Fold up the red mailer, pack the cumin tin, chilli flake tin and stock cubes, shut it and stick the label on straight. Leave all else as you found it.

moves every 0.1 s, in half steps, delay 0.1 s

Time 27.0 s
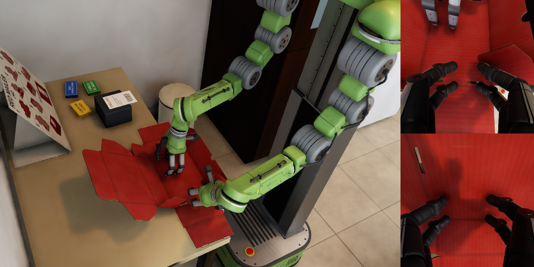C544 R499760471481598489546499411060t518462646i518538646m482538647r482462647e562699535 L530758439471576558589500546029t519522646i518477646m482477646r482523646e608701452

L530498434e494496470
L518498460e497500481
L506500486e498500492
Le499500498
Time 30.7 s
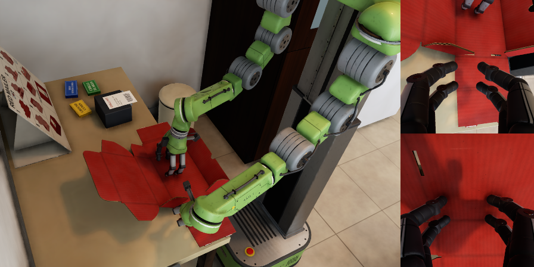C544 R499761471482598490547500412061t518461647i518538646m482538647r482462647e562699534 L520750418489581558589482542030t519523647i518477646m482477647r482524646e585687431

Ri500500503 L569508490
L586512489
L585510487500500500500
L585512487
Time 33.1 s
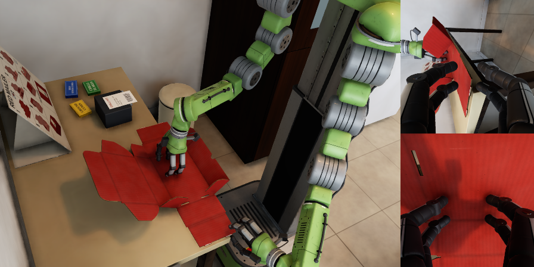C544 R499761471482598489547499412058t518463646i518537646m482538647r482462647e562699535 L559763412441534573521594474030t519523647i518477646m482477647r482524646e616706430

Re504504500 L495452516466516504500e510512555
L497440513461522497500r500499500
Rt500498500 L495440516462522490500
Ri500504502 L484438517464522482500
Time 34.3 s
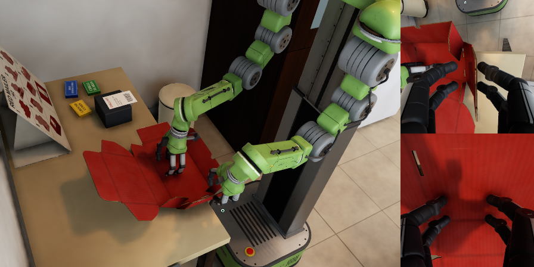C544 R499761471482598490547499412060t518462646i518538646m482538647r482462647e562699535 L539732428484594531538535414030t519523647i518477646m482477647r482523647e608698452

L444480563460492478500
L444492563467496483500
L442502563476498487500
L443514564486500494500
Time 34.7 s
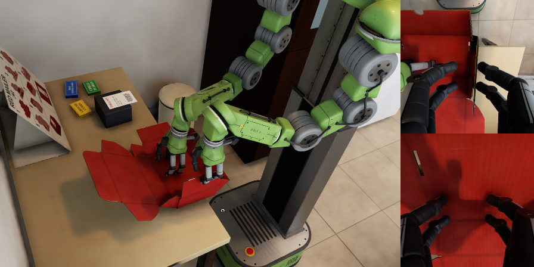C544 R499760471482598490547500412060t518462647i518538646m482538647r482462647e562699534 L527729441498600505546505411030t519523647i518477646m482477647r482523647e599694458

L447520560495500498500
L469514536
L488506513
hold
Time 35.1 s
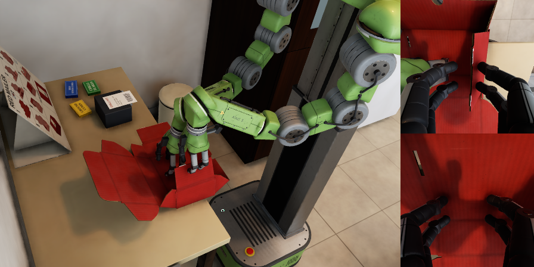C544 R499760471482598490547500412060t518463647i518538646m482538647r482462647e562699534 L519731450500600500546500411030t519523647i518477646m482477647r482522646e591693461

hold
Rt500497500
L500500500r500499500
Rt500505500i500496501m500494500r500506500 L505490488t500505500i500495500m500494500r500505500
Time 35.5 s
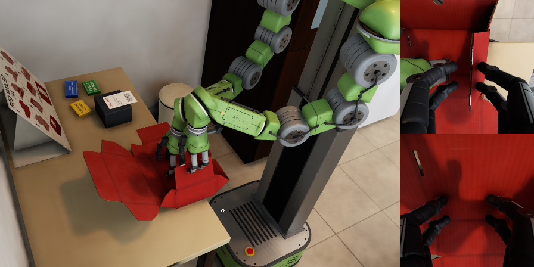C544 R499760471482598490547500412060t518462647i518538646m482538647r482462647e562699534 L519732450500600500546500411030t519523647i518477646m482477647r482522646e591693461

Rt500512500i500489501m500489500r500511500 L517472467t500511500i500489500m500489500r500512500
Ri500488500m500488500r500512500 L520454459t500514500i500486500m500486500r500518499
Rt500513500m500494500r500507500 L515440468r500516499
R503510505t500506500i500488500m500494500r500506500 L496462487496500502500r500508500
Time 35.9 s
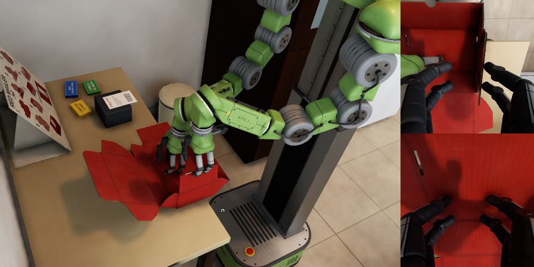C544 R499760471482598490547500412053t518469647i518537647m482528647r482472647e562699534 L522724444499600500546501411053t519535647i518466647m482466647r482536646e592690460

R503486505t500506500i500488500e506506504 L466516508493500508500r500501500e499488507
R495454518498500496500t500502500i500492500m500499500r500501500e502492508 L453560523491500513500r500497501
R484420535490498489500t500512496i500488496m500485495r500515495e492472515 L465580524488500517500r500497500
R478414549488514479500t500520492i500478491m500473489r500527489e480462514 L480586523489500519500
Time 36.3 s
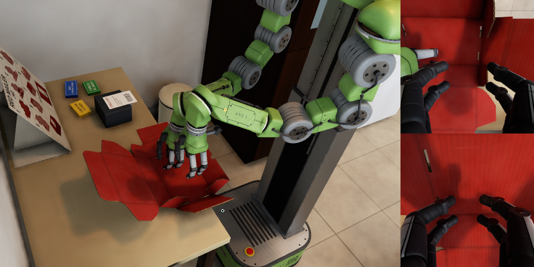C544 R498754473484598489547498412035t518475647i518526647m482524647r482476647e562699535 L515730445493600496546499411059t519538647i518463646m482463647r482540647e592688461

R470424553486540471500t501500500i500500501m500501500r500499500e465462506 L488588521489502519500r500499500e518540509
R468446547490564467500t500491503i500506503r500488504 L491588518492500515500e531540513
R465470538494578465500 L494588514494500510500e522536509
R467488532498584465500m500507502r500493502 L495586512e512530505
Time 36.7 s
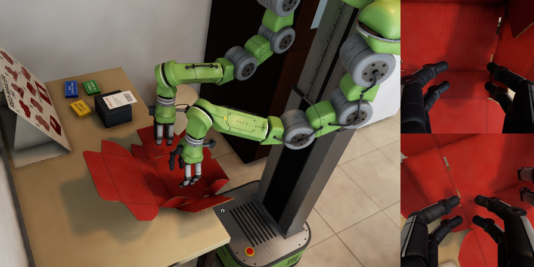C544 R492740483499598482513482402026t519479646i518521646m482519645r482481646e557691537 L512748449483598490546498411059t519538647i518463646m482463647r482538647e597698464

R469492527499586467500i500501501 L494582510e504520504
R471494528500586469500 L497564508e504516503
R472492529498586470500 L503530505
R472494529498584470500
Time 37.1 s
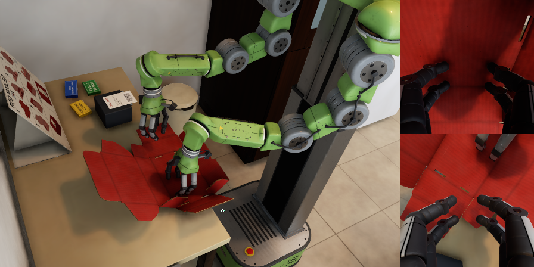C544 R485738489511597477448486415031t518477646i518523647m482523646r482477647e548685537 L510761451482598489546499411058t519539647i518465645m482463647r482538647e598703465

R471496528500584469500 Li500497502
R476496519501566475500 Li500496502
R488498508501534488500 Lt500499500i500495503
hold
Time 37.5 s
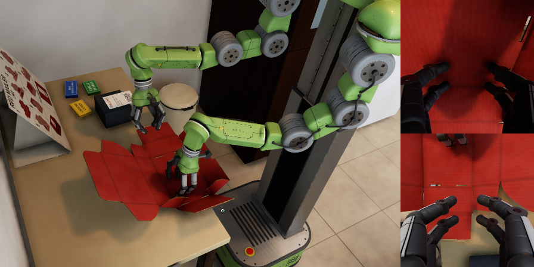C544 R480738494516594470411500454031t518477646i518523647m482523646r482477647e542679539 L510761451482598489546499411058t518539647i518465645m482463647r482538647e598703464

Li500494503
R502498499 Lt500498500i500493503
Li500492503
R495504503496500500500
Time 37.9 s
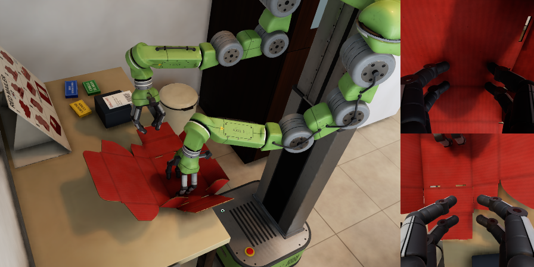C544 R480738494516594470411500455031t518477646i518523647m482523646r482477647e542679540 L510761451481598490546500411058t518538647i518465646m482463647r482538647e598703464

R466524517479502488500 Li500492503
R439542530461506475500 Li500491502
R437542522462526468500 Li500491502
R453534503475548463500e439508521 Lt500501500i500491502e504502503
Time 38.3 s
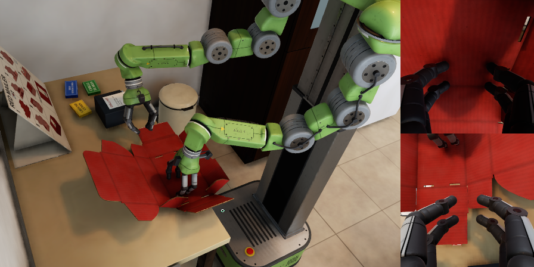C544 R472743497525584453409504458031t518477646i518523647m482523646r482477647e533679542 L510761451481598490546500411057t518537647i518464646m482463647r482538647e598703464

R469526491486558462500e467516514 Li500490502e504500503
R476522483492562462500e486522512 Li500489502e502500504
R480520479495562462500e493520508 Li500488502e502500504
R480520479495562462500 Li500487502
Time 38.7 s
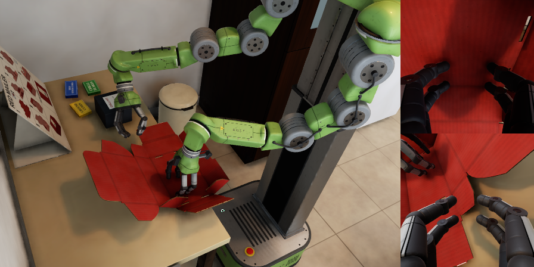C544 R465749494524571434404529497031t518477646i518523647m482523646r482477647e523681546 L510761451481598490546500411057t518538647i518465646m482463647r482538647e598702464

R479520479495562462500
R482522478493558463500 Li500487502
R503512461487538469500 Li500486502
R527504442479516477500
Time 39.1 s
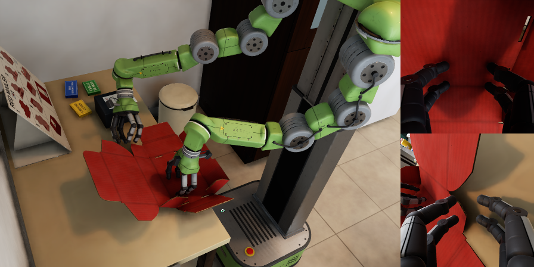C544 R461753489513563423422554532031t518477646i518523647m482523646r482477647e523683546 L510761451481598490546500411057t518538647i518464646m482463647r482538647e598702464

R537498430476508483500 Li500485502
R539498436474502488500
R534492465476484505500 Lt500501500i500484502
R525484501478468522500
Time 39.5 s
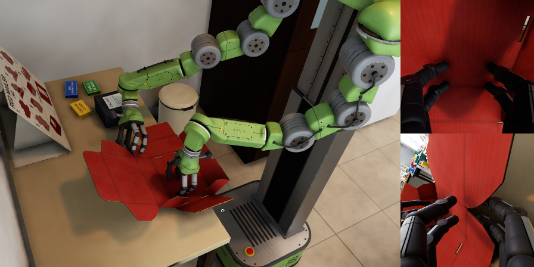C544 R468752476517547413430567523031t518477646i518523647m482523646r482477647e525686543 L510761451481598490546500411058t518538647i518464646m482463647r482538647e598702464

R521480519478460533500
R522482522479458535500 Li500484502
R523482524479458535500
R525484523480460537500 Li500483502
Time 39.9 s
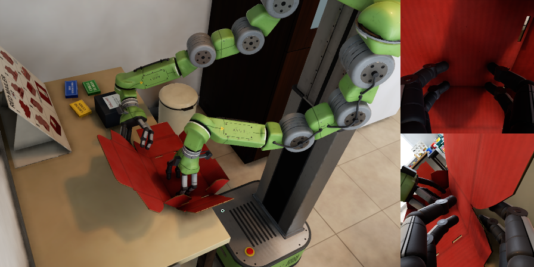C544 R473748479531539414413549491031t518477646i518524647m482523647r482477647e521686544 L510761451481598490546500411059t518538647i518463646m482463647r482538647e598702464

R528488524481462538500i500499499
R525494528485464537500i500498499
R510516538504468527500 Li500482502
R495536545529472517500
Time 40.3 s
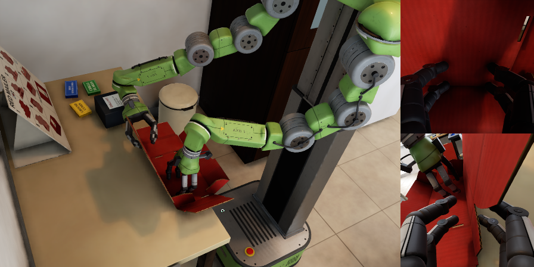C544 R479747485543540419410522463032t518477646i518524647m482523647r482477647e519686545 L510761451481598490546500411059t518538647i518463646m482463647r482538647e598702464

R495538545544476516500e477482494 Li500482502e501514502
R511532539547478519500
R536516522540484518500e572544487 Le502506504
R559498502531490513500i500497500 Li500481502
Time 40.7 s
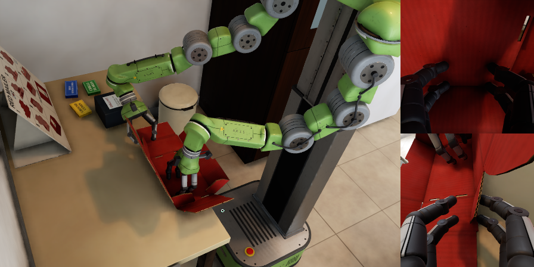C544 R479755494548566443414523454032t518477646i518525647m482523647r482477647e517683543 L510761451481598491546500411059t518538647i518463646m482463647r482538647e599703464

R567492478518496509500
R559492457i500496500 Li500480502
R547500441i500495499
R531504433
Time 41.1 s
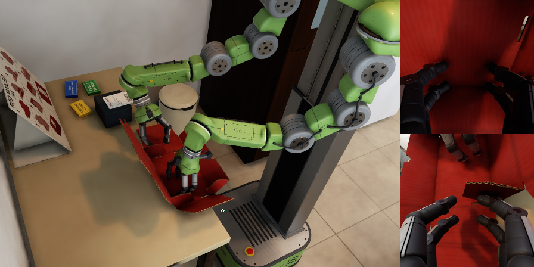C544 R492754489545575452414523455030t518477646i518522647m482523647r482477647e535691541 L510760450481598490546500411060t518538647i518463647m482463647r482538647e598703464

R516510429
R503512434499500498500i500501500 Li500480501
R498508456i500502501
R497500490
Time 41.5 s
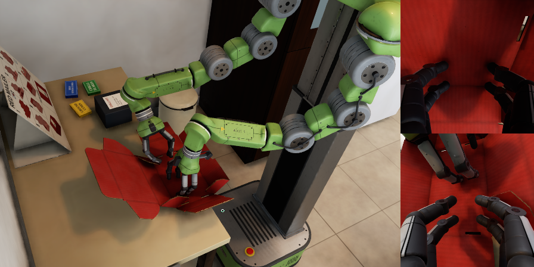C544 R495756475546575452414524454028t518477646i518520646m482522646r482477647e535692535 L510760450481598490546500411060t518538647i518463647m482463647r482538647e598703464

R498494532i500502500
R495488565 Li500480500
R487490578
R477492579 Li500480500
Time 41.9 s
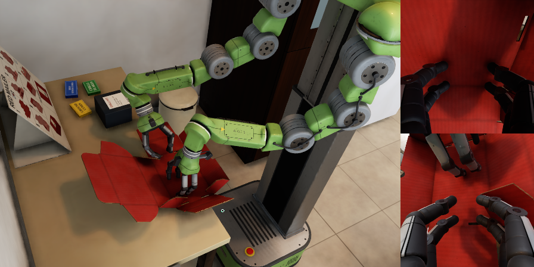C544 R494754483546575452414523455029t518477646i518522646m482523646r482477647e536692537 L510761450481598491546500411060t518538647i518462647m482463647r482538647e598703464

R470496575
R468498570
R479500544 L505520506
R493500517
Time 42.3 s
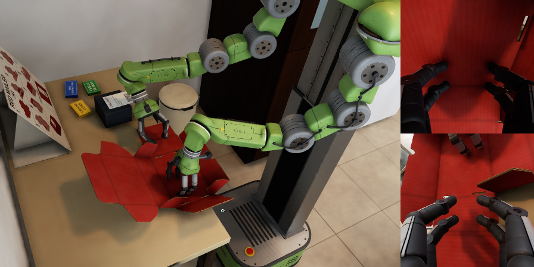C544 R488753497546574451414524455030t518477646i518522646m482523646r482477647e533690543 L510761450481598490546500411060t518538647i518462646m482463647r482538647e598703464

hold
Li500479501
hold
R501500506498498501500
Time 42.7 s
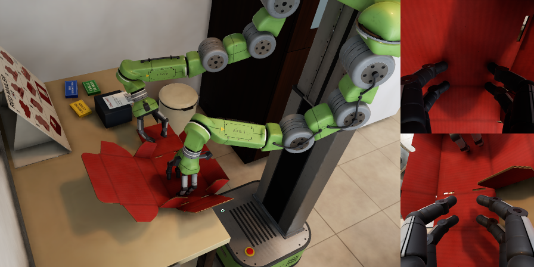C544 R487753498546575452414524454030t518477646i518522646m482523646r482477647e532689544 L510761450481598490546500411060t518538647i518462646m482463647r482538647e598703464

R499498538490492512500
R502498571479486521500
R520502577473484527500
R542508571472482529500 Lt500499500
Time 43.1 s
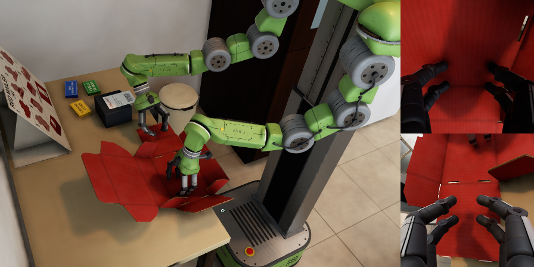C544 R488753508542574447416510447030t518477646i518522646m482523646r482477647e535691548 L510761450481598490546500411060t518538647i518462646m482463647r482538647e598703464

R563514558474480529500 Li500479501
R573516544475482526500 Li500482501
R574522523478484522500 Li500483501
R567526500482488518500
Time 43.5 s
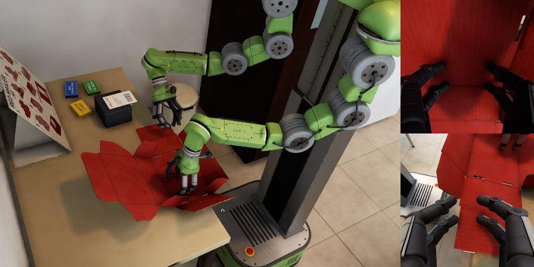C544 R501756519533571438424481438030t518477646i518522646m482523646r482477647e553698554 L510761451481598490546500411063t518538647i518459646m482463647r482538647e598703464

R547518470493498508500 Li500484501
R526502449505512497500 Li500485501
R494490452515530490500 Li500486502
R467484465521540488500
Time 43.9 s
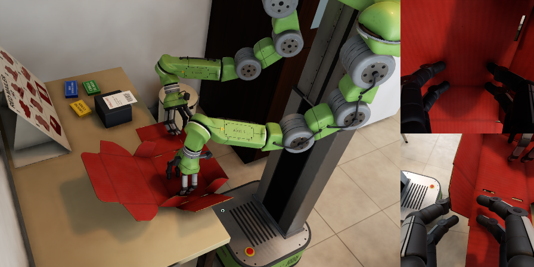C544 R509758512528572436423477440030t518477646i518522646m482523646r482477647e567702553 L510761451481598490546500411063t518538647i518459647m482463647r482538647e598703464

R455484460515530490500t500501500 Li500487502
R457488445 L504522504496500497500i500487501
R477494436502504499500 Li500488501
R497494428t500503500 L506522504
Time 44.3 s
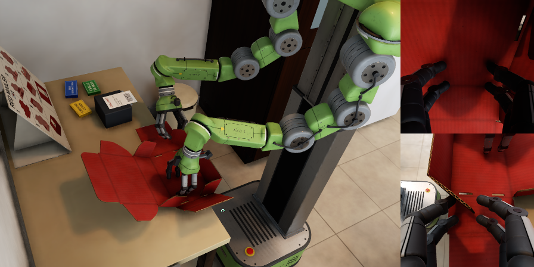C544 R501755502522576439413487453031t518475647i518522646m482523646r482477647e563701551 L510760451481598491546501411062t518538647i518460647m482463647r482538647e598703464

R520498428 Li500488501
R539504434t501502500
R554508446
R558508460 Lt500501500i500489501
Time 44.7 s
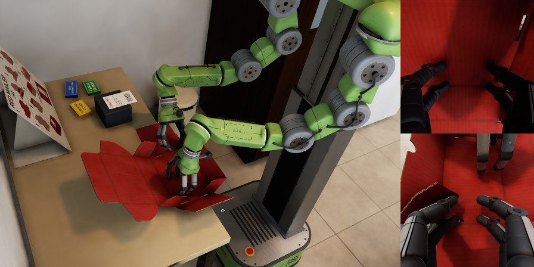C544 R506756487521577439413487453028t518479646i518522646m482523646r482477647e564701549 L510761451481598491546501411062t518537647i518460647m482463647r482538647e598703464

R538506479t500499500
R510502497t500499500 L506520504i500490502
R474496520t500499500 Li500491502
R450492538
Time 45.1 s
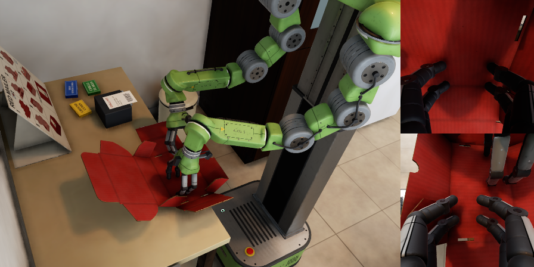C544 R512756484521576439413487453029t519478647i518522646m482523646r482478646e570702550 L510761451481598491546501411062t518538647i518460647m482463647r482538647e598703464

R442492554r500498500 Li500492502
R448494562r500499500
R455496567
R461498564 Li500492502
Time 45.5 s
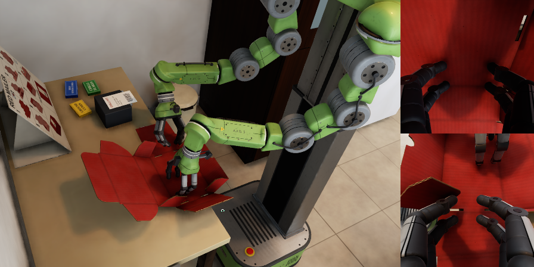C544 R500755496521576438413487453029t519478647i518522646m482523646r482477647e563701550 L510761451481598491546501411062t518538647i518460647m482463647r482538647e598703464

R475500539
R491500513 Li500493501
hold
hold
